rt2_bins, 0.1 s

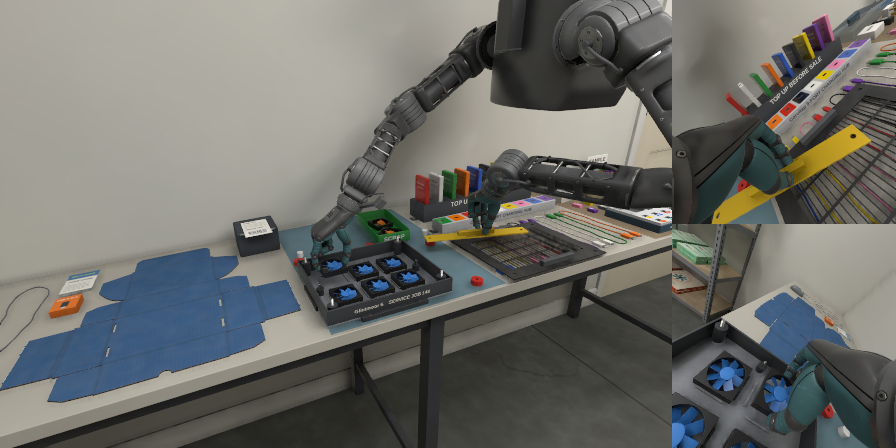R 591 145 857, 0 -1 -100, 97 23 0, 36, tips 15 12 125, 15 82 126, 7 45 62, -11 43 56. L 159 63 865, 0 -3 -100, 1 100 -3, 7, tips 14 -35 124, 23 -57 125, 6 -58 125, -10 -43 56. Base. Camera 656 941 1292, -10 -92 -38, -99 13 -6

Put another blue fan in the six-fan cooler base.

0 127 128 123 128 128 128 198 128 128 128 128 128 128 128 128 128 128 128 128 128 128 128 128 128 128 255 128 128 128 128 128 128 128 128 128 128 128 128 128 128 128
